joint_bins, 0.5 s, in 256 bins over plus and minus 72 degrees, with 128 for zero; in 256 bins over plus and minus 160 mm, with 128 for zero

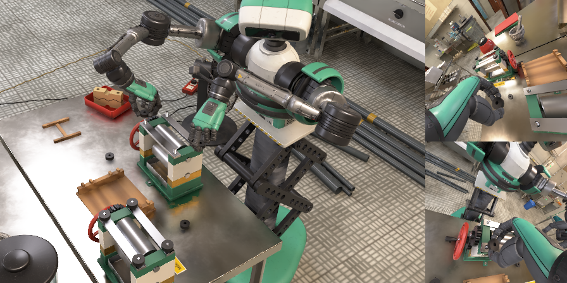R joints 112 22 -95 62 137 -111 -108, 487 -87 221, 0 0 -100, -92 40 0, 21, tips 15 28 124, 23 65 125, 7 64 125, -10 43 56, -22 41 51. L joints 128 52 -97 126 79 -97 93, 445 153 245, -1 0 -100, -92 -39 1, 21, tips 16 -29 124, 24 -65 125, 5 -65 125, -10 -43 56, -22 -42 51. Torso joints 239. Base. Camera 1174 1072 1183, -50 -60 -62, -80 60 7

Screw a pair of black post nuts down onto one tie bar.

127 128 128 128 128 128 128 18 128 128 128 128 128 128 128 128 128 128 128 128 128 128 128 126 91 118 97 135 120 164 17 127 128 129 128 128 128 128 128 128 128 128 128 128 128 128 129 128 128 128
